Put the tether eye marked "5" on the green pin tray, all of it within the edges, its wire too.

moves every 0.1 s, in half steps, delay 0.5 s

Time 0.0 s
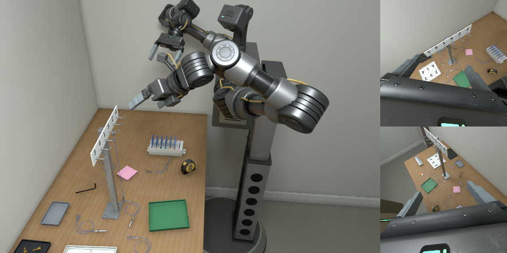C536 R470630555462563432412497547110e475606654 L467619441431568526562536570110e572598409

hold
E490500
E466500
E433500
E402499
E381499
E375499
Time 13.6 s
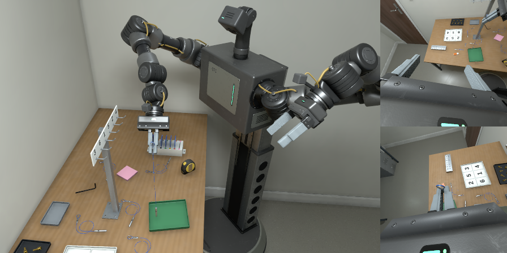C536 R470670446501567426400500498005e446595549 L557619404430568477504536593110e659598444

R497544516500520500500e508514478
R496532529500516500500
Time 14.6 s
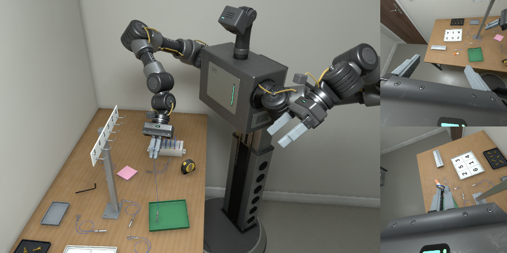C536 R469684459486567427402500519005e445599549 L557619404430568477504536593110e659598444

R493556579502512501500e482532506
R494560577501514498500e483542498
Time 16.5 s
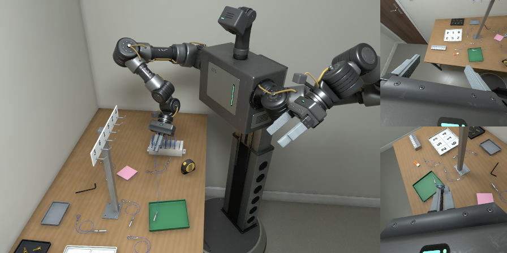C536 R465711500472567431407500538005e433619556 L557619404430568477504536593110e659598444

R509478428495518496500e537504458
R507492437494520495500e523528461
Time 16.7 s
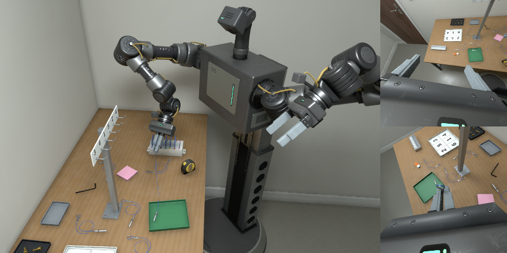C536 R465709496471567432408501540005e439613548 L556618404430568477504536593110e659598444

R507506443492520493500e521536460
R510516445492520491500e516548463
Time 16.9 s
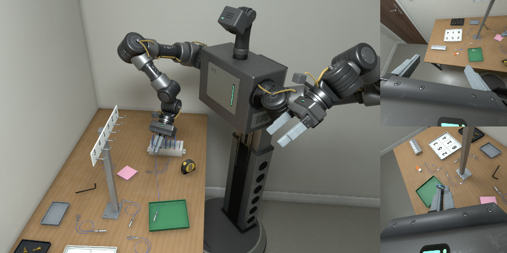C536 R466705488468567433410501544005e448606539 L557619404430568477504536593110e659598444

R512524447491520489500e513558466
R510530448489522491500e519554466
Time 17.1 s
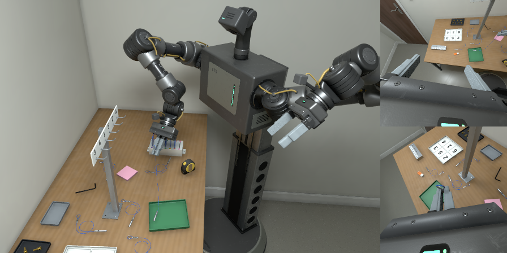C536 R467703482466567434412502548005e451605537 L557619403430568477504536593110e659598444

R509532447488522490500e522558466
R509534447488522487500e510570477
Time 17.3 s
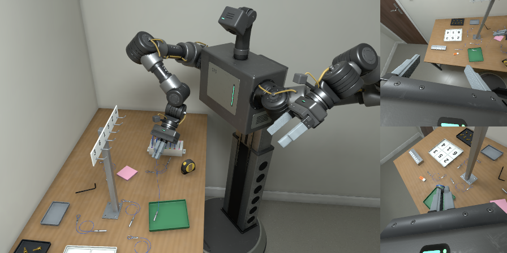C536 R468702473462567436417506556005e455610531 L557619404430568477504536593110e659598444

R506538447486522485500e507576480
R506540447486522485500e510576482
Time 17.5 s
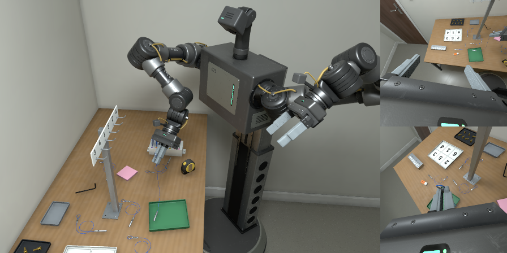C536 R469704467460566437422511561005e456615528 L557619404430568477504536593110e659599444

R505542451486522485500e511580491
R504546453485524484500e508588494
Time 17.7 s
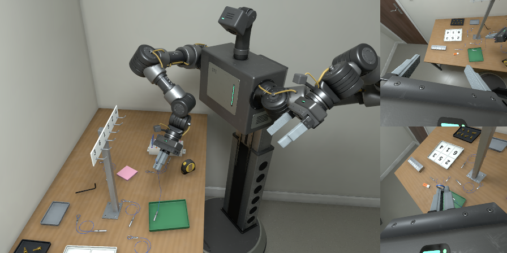C536 R470707462457565438428516567005e458622524 L557619404430568477504536593110e659599444

R502548457484524481500e506592502
R502550464484522481500e502592510
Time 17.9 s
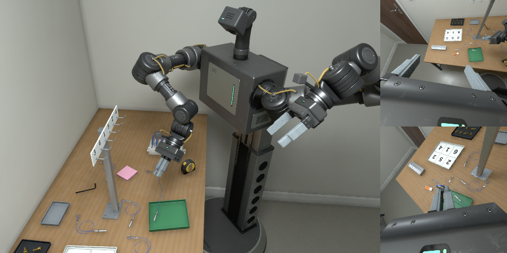C536 R471710457456565439433521571005e459626523 L557619404430568477504536593110e659598444

R498550472483522480500e500590518
R497552476483524480500e505576515
